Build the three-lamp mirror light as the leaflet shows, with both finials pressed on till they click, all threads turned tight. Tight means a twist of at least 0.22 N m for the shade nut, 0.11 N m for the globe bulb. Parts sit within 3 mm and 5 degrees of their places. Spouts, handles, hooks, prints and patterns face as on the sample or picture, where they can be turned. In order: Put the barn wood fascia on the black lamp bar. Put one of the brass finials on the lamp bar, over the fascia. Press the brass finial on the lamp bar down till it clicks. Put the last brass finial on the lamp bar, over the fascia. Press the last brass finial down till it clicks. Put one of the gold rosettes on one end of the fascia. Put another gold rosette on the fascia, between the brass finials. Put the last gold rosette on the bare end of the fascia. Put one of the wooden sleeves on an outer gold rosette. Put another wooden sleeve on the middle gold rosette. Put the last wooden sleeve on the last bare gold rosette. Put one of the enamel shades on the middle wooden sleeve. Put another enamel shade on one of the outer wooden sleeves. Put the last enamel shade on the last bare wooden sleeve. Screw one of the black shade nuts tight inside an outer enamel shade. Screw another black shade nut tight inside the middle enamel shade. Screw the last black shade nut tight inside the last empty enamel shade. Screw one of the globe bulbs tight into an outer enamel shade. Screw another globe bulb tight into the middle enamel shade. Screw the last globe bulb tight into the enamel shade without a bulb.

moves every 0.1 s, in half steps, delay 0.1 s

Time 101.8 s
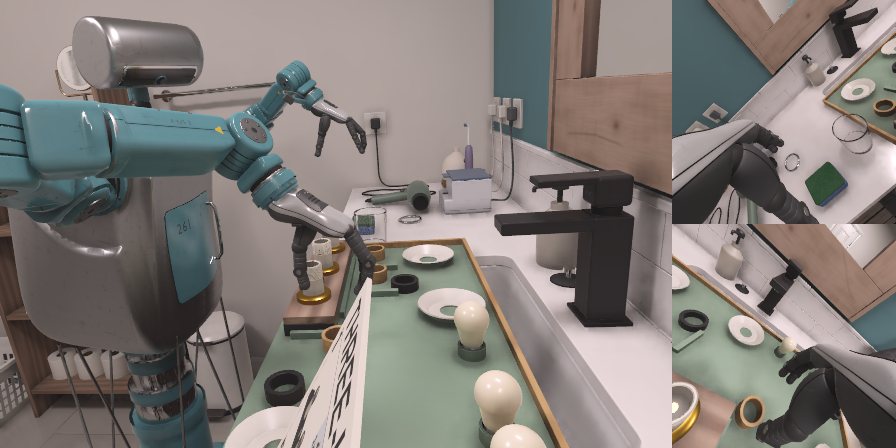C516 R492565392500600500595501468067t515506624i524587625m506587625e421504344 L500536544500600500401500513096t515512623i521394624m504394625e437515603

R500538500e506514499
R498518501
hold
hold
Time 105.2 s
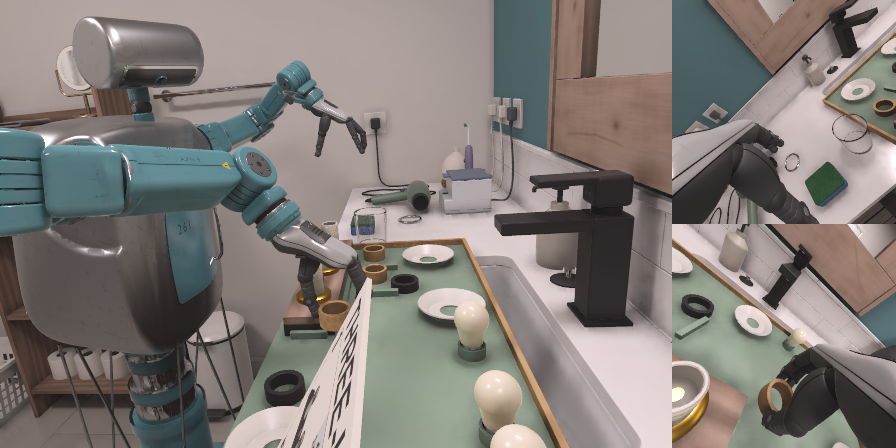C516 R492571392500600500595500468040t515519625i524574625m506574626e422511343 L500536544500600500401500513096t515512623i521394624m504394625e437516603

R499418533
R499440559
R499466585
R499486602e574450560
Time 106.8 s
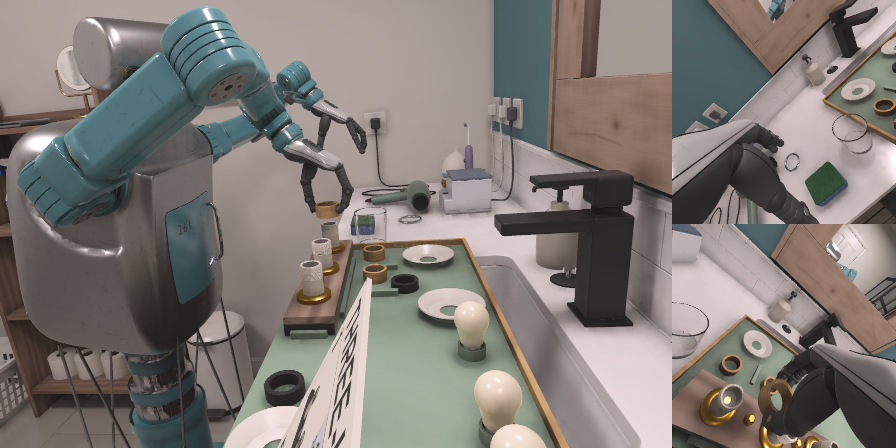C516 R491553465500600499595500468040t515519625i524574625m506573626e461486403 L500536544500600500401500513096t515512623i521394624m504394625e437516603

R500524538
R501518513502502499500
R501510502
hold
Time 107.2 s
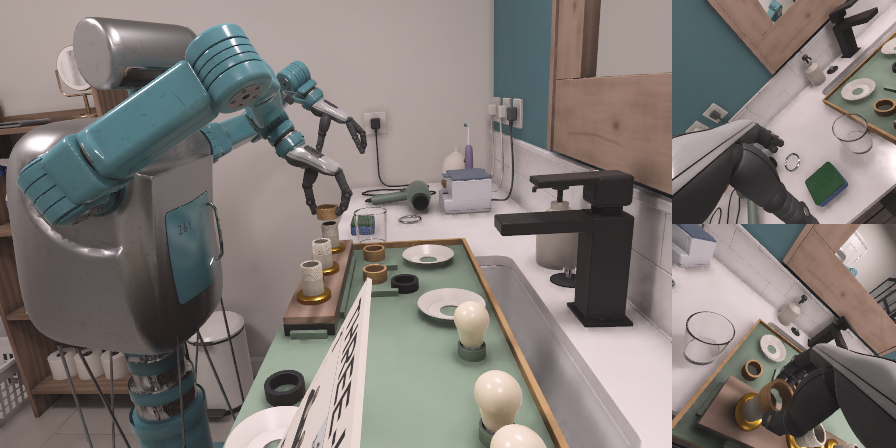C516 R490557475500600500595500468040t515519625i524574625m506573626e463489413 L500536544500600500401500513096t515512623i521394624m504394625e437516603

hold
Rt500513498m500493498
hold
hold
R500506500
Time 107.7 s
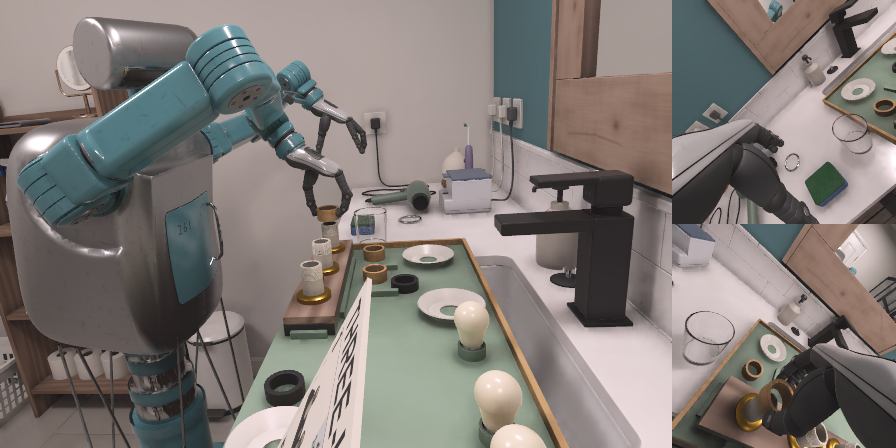C516 R491557475500600500594500467040t515518625i524573625m506573626e464489413 L500536544500600500401500513096t515512623i521394624m504394625e437516603

R500512500
R500516500
R500518500
R500528500
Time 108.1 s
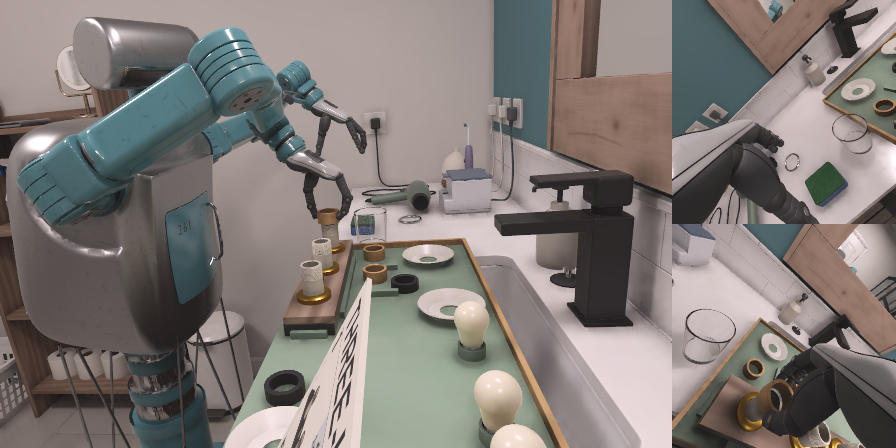C516 R491559475500600500594500467040t515518625i524573625m506573626e464490413 L500536544500600500401500513096t515512623i521394624m504394625e437516603

R500538500e518540496
R500544500e524558497
R500544500e520558495
R500534500e513542499
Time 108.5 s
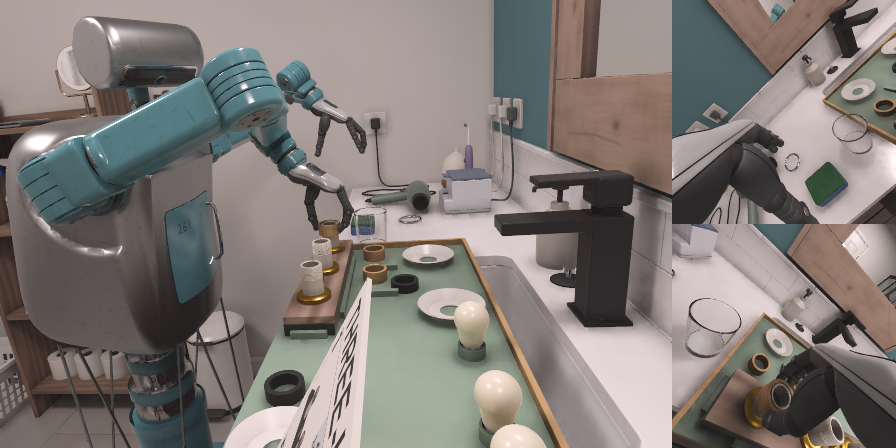C516 R491567475500600500594500467040t515518625i524573625m506573626e467498413 L500536544500600500401500513096t515512623i521394624m504394625e437516603

R500520500e509532499
R500510500
hold
hold
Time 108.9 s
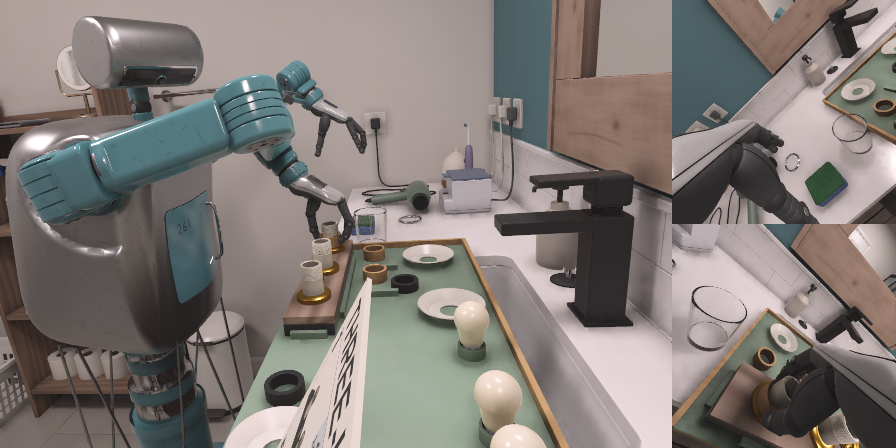C516 R490572475500600500595500467040t515518625i524573625m506573626e470505413 L500536544500600500401500513096t515512623i521394624m504394625e437516603

hold
R500500500500498500500t500507499i500497499m500496499
Rt500501500i500499500m500499500
R500500500500498500500t500499500i500501500m500501500
R500498500t500499500i500502500m500502500
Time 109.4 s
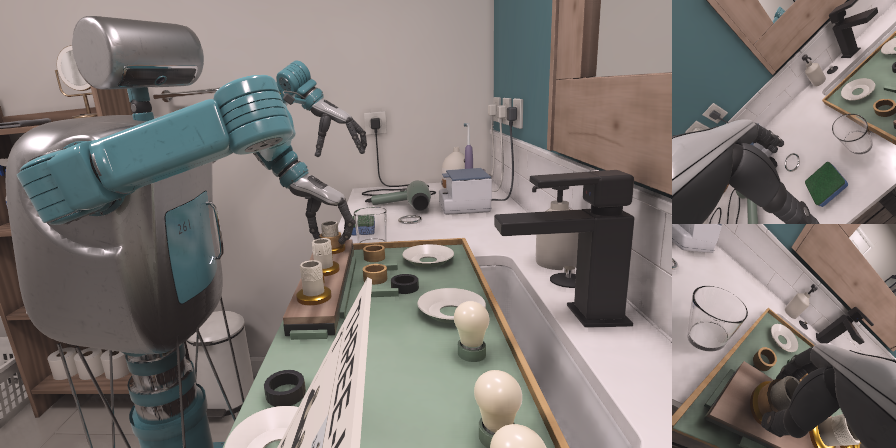C516 R491572475500600500595500468042t515517625i524574625m506574626e470505412 L500536544500600500401500513096t515512623i521394624m504394625e437516603

R500488500t500498500i500503500m500503500
R500474500t500498500i500503500m500503500
R500452500t500493500i500508500m500508500
R500436500
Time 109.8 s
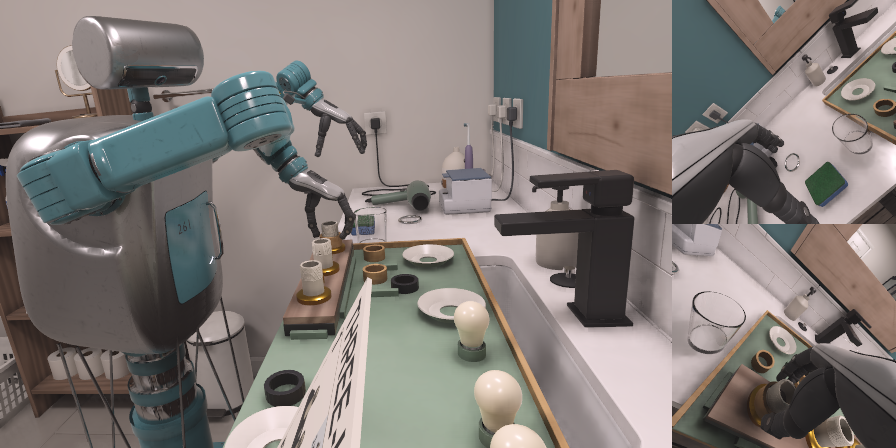C516 R491568475500600500595500469048t515515625i524577625m506578626e469504412 L500536544500600500401500513096t515512623i521394624m504394625e437516603

R500442500500492500500
R503458501500482500500
R506474501500474500500
R510480501500468500500e492486472
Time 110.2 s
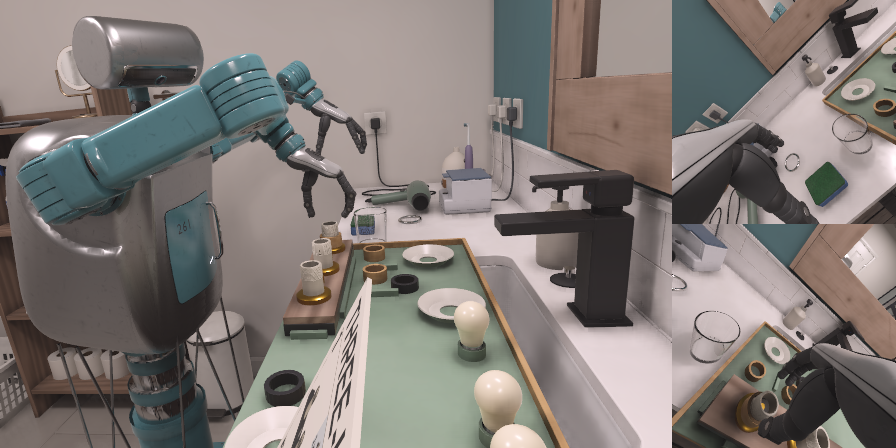C516 R491557475500600500597500477059t515509625i524584625m506584626e467498409 L500536544500600500401500513096t515512623i521394624m504394625e437516603

R515484502500464500500e494494468
R521488504500464500500e498506471
R525492503500464500500e498508471
R531494504500464500500
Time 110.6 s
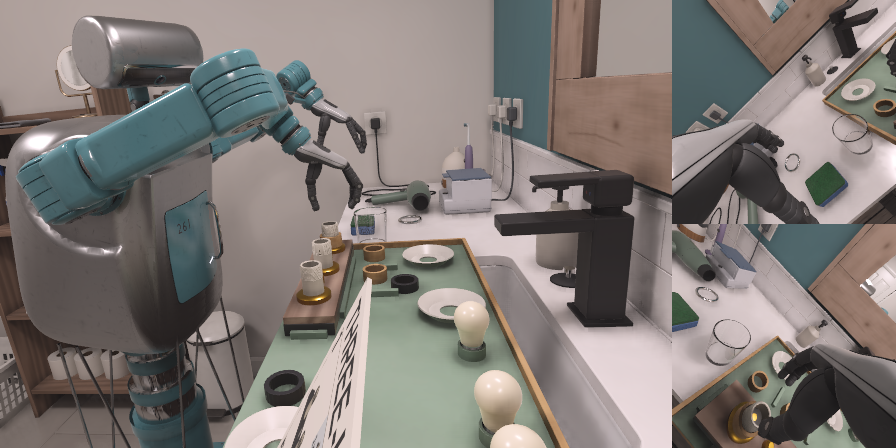C516 R494554476500600500600500503059t515509625i524584625m506584626e466497403 L500536544500600500401500513096t515512623i521394624m504394625e437515603

R536494506500464500500
R542496507500464500500
R542500507500464500500
R541504505500464500500
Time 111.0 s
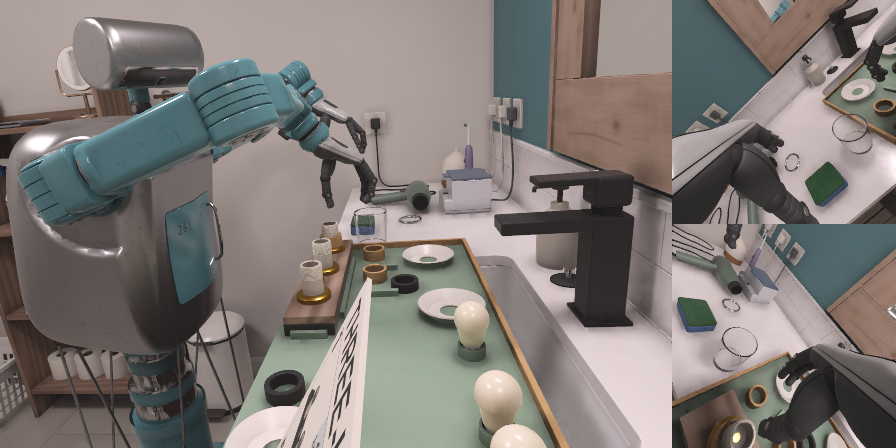C516 R503553477500600499596500529059t515509625i524584625m506584626e467500398 L500536544500600500401500513096t515512623i521394624m504394625e437516603

R536506506502464499500
R532508506502464499500
R526508505500464500500
R523510502500464500500e503520493
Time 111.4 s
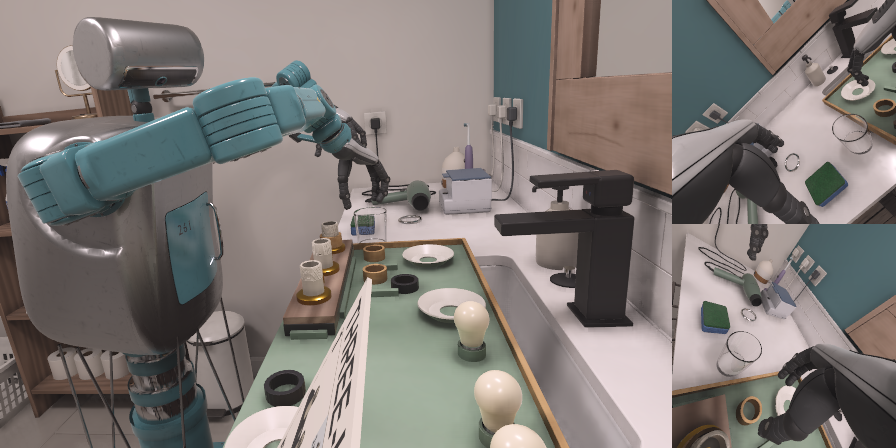C516 R510555478500600500585500553059t515509625i524584625m506584626e468506395 L500536544500600500401500513096t515512623i521394624m504394625e437516603

R515514502500464500500e502522492
R510518501500464500500e503526493
R506528501500472500500e503528493
R503538501500482500500e503524498
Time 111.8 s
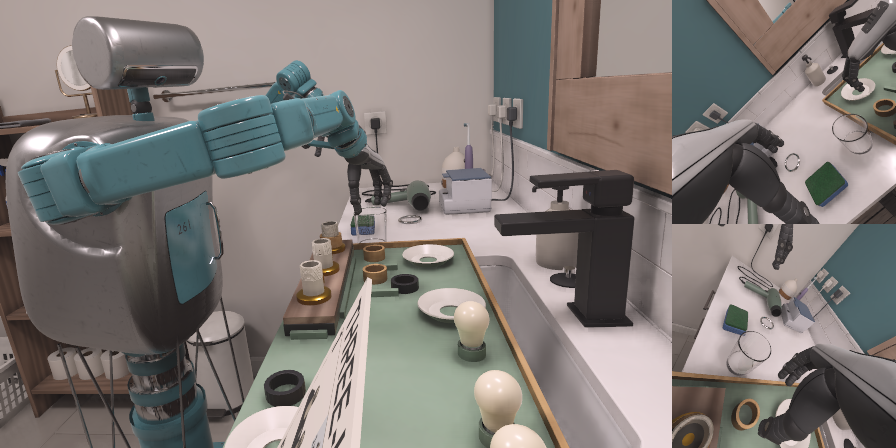C516 R513558479500600500568500573059t515509625i524584625m506584626e468511394 L500536544500600500401500513096t515512623i521394624m504394625e437516603

R500556500500490500500
R500566500
R500558500
R500538500
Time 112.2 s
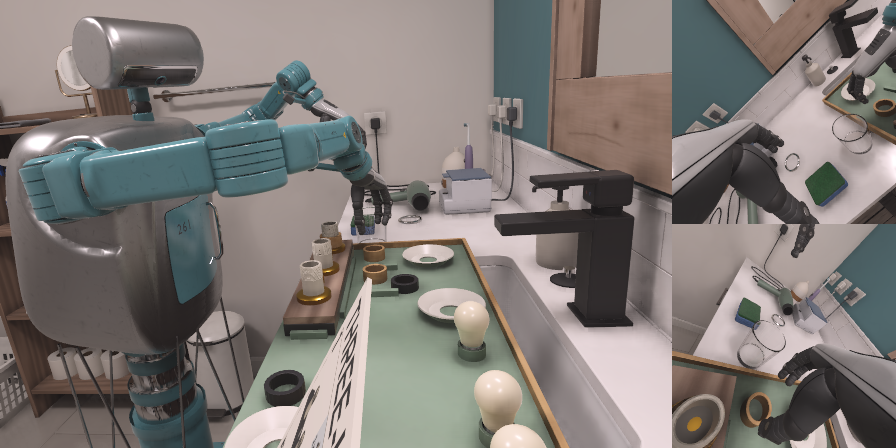C516 R513570479500600500563500578059t515509625i524584625m506584626e469517393 L500536544500600500401500513096t515512623i521394624m504394625e437516603

R498518501
hold
hold
R502512499500502500500
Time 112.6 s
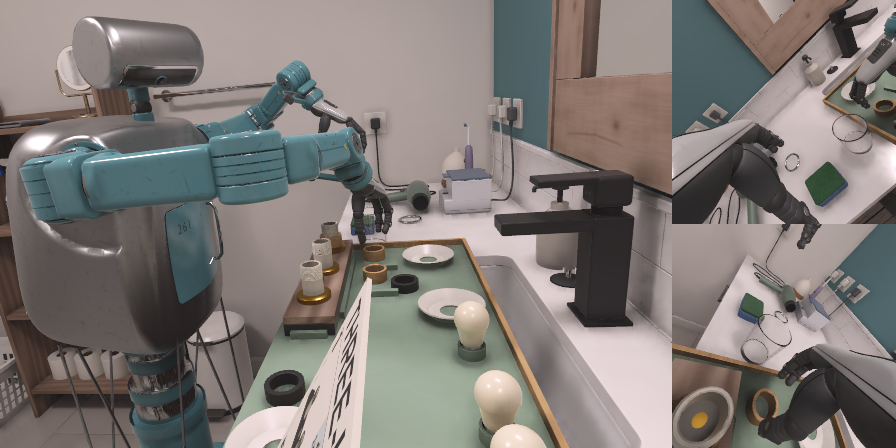C516 R513573479500600500563500577059t515509625i524584625m506584626e469520393 L500536544500600500401500513096t515512623i521394624m504394625e437516603

R501524497
R501536497
R500540500
R500536500
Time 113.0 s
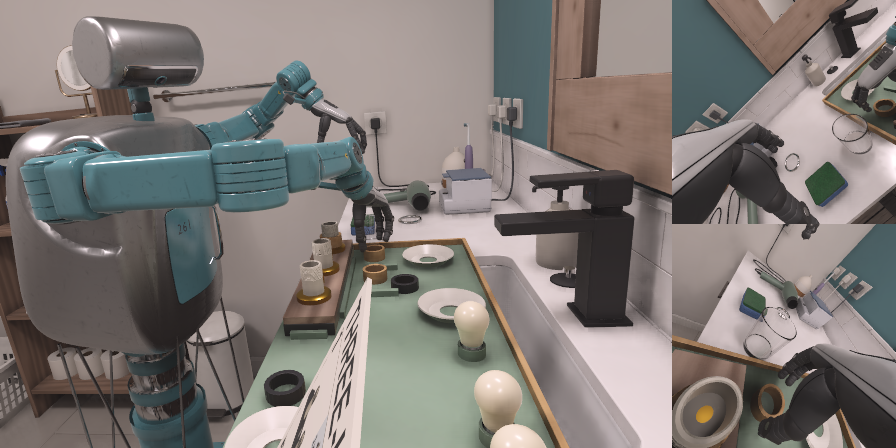C516 R513579478500600500564500577059t515509625i524584625m506584626e469523393 L500536544500600500401500513096t515512623i521394624m504394625e437516603

R500526500
R500512500e500500500
hold
hold
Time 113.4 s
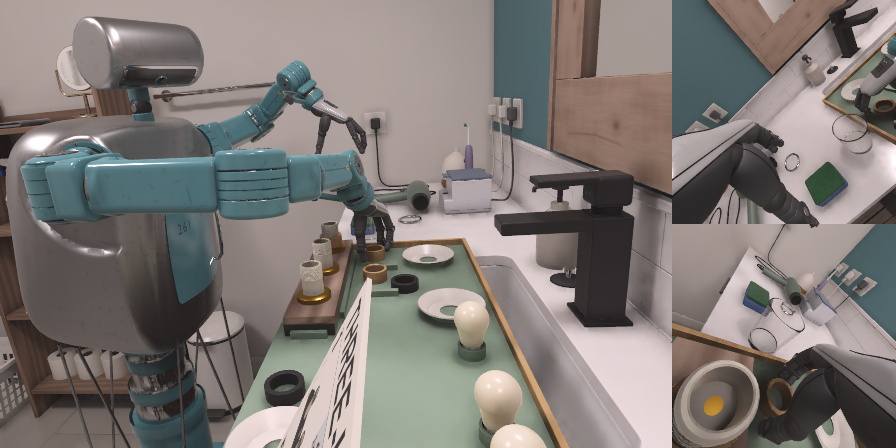C516 R513583479500600500564500577059t515509625i524584625m506584626e469526394 L500536544500600500401500513096t515512623i521394624m504394625e437516603

hold
Rt500504500i500497500m500497500
Rt500506500i500495500m500495500
Ri500495500m500495500
Rt500505500i500495500m500494500
Rt500504500i500495500m500494500
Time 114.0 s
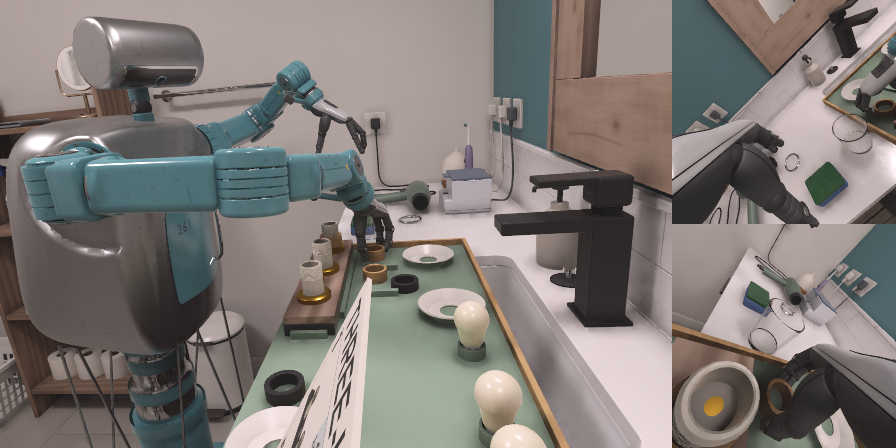C516 R513583479500600500564500577050t515514625i524579625m506579626e470525394 L500536544500600500401500513096t515512623i521394624m504394625e437516603

Rt500504500i500495500m500494500
Rt500504500i500495500m500494500
Rt500499500i500495500m500500499
Rt500504499i500499500m500498499
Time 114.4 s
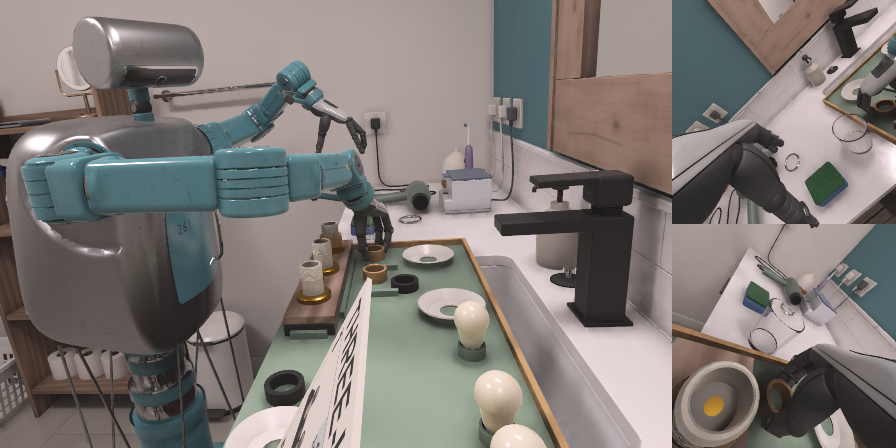C516 R513583479500600500564500577042t515517625i524574626m506574626e470525394 L500536544500600500401500513096t515512623i521394624m504394625e437516603

Rt501510498i499498499m500496498
Rt501516497i499496499m500493498
Rt501514498i499494499
R500498500i499493499m500492498
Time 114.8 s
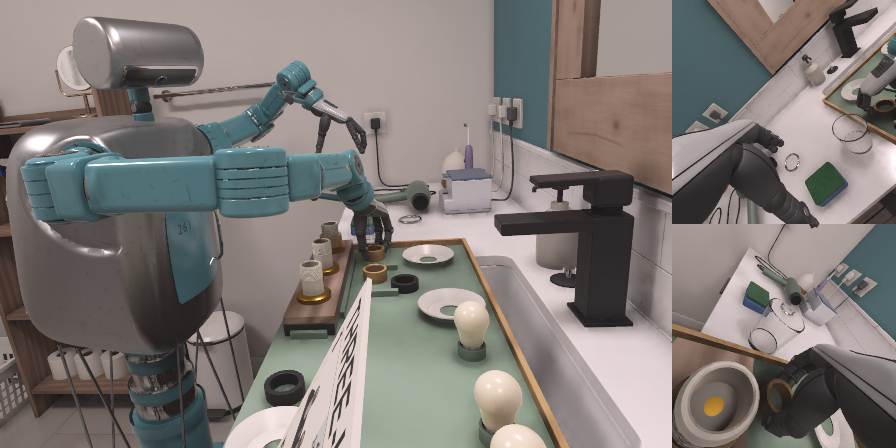C516 R513583479500600500564500577041t515518624i524574625m506573625e470525394 L500536544500600500401500513096t515512623i521394624m504394625e437516603

R500488500
R500472500
R500446500
R500422500
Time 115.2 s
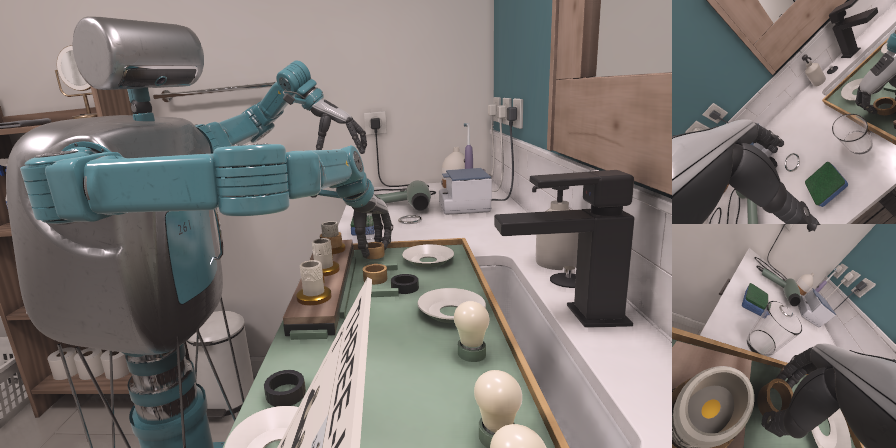C516 R513581479500600500564500577040t515518624i524573625m506573625e469524394 L500536544500600500401500513096t515512623i521394624m504394625e437516603

R500408500
R498406497e493446497
R481418477500502500500
R462436453
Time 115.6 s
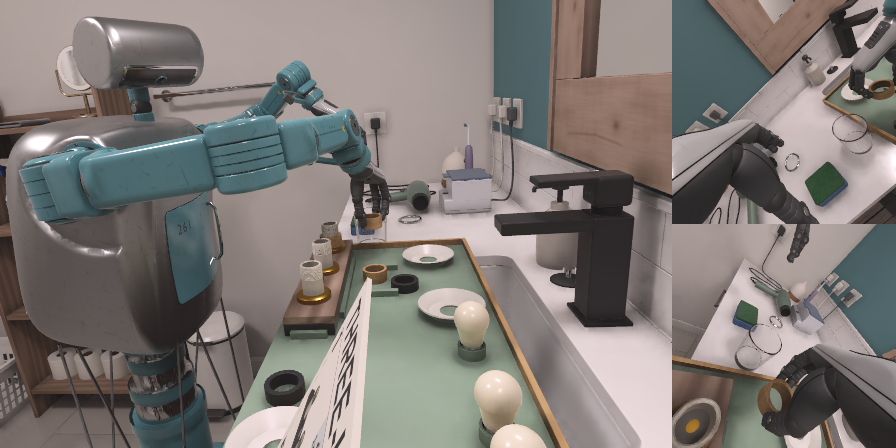C516 R513563478500600500564500577040t515518624i524573625m506573625e469514393 L500536544500600500401500513096t515512623i521394624m504394625e437516603

R445460433
R436480422500500500500
R431492418
R431498418e445498414
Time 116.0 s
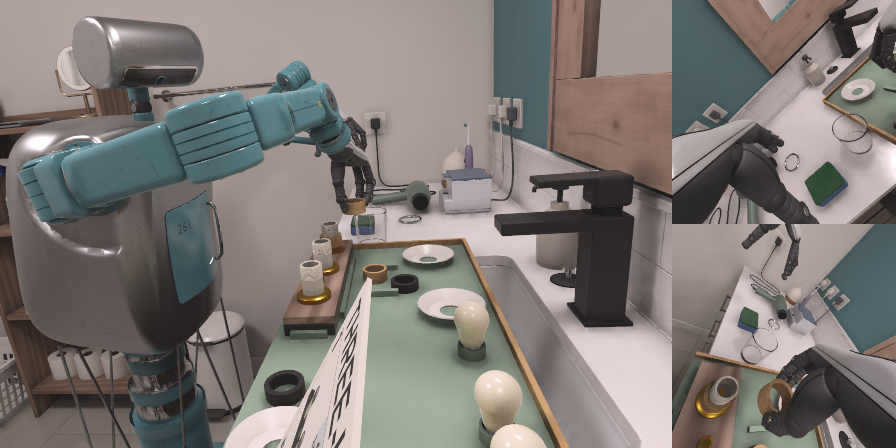C516 R503553466501600500565499576040t515518624i524573625m506573625e462509378 L500536544500600500401500513096t515512623i521394624m504394625e437516603

R436508422e442502421
R444516431e445508433
R463522455
R482524478
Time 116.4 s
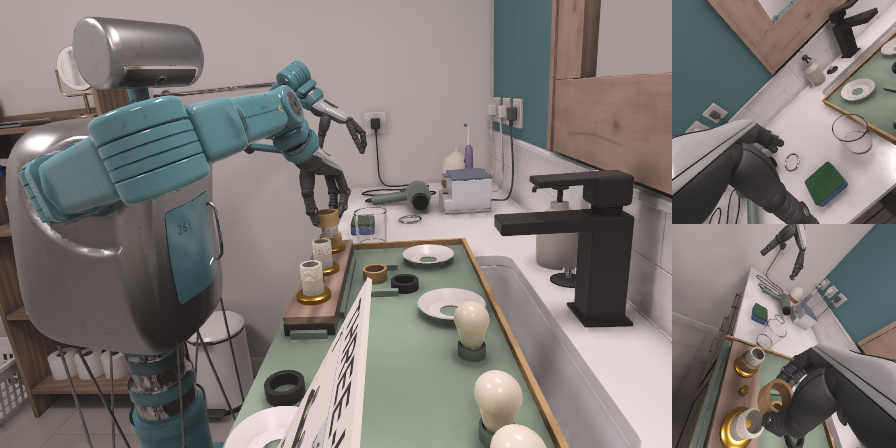C516 R489554449501600500565499576040t515518624i524573625m506573625e450510361 L500536544500600500401500513096t515512623i521394624m504394625e437516603

R494518494
hold
hold
hold
